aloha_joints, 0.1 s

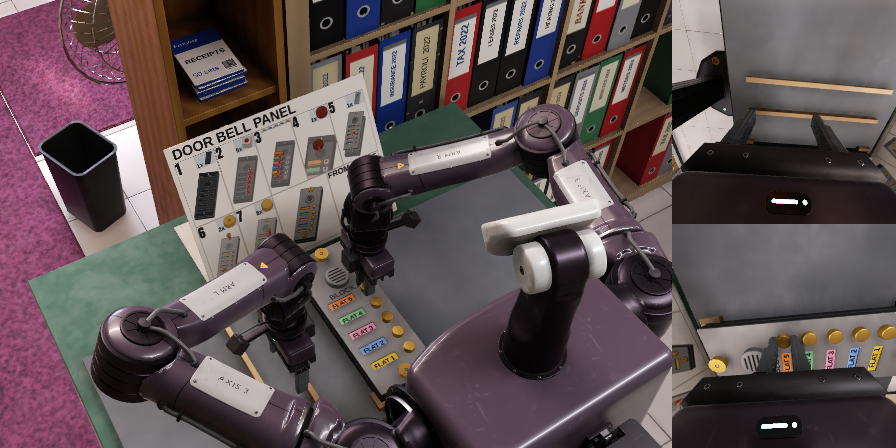R joints 94 20 -111 84 -70 5 66, 513 -80 65, 0 1 -100, -100 4 0, 18. L joints 109 38 -119 118 -68 6 75, 409 145 120, 0 0 -100, 100 -3 0, 80. Torso joints 813. Base. Camera -305 503 1441, 54 -34 -77, -54 -84 0
[1.911, 0.659, -2.070, 2.056, -1.195, 0.101, 1.315, 0.73, 1.635, 0.343, -1.945, 1.460, -1.218, 0.096, 1.160, 0.16, 0.813, 0.000, 0.000, 0.000]

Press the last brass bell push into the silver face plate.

[1.910, 0.657, -2.070, 2.052, -1.195, 0.102, 1.314, 0.73, 1.632, 0.338, -1.948, 1.451, -1.217, 0.095, 1.157, 0.00, 0.813, 0.000, 0.000, 0.000]
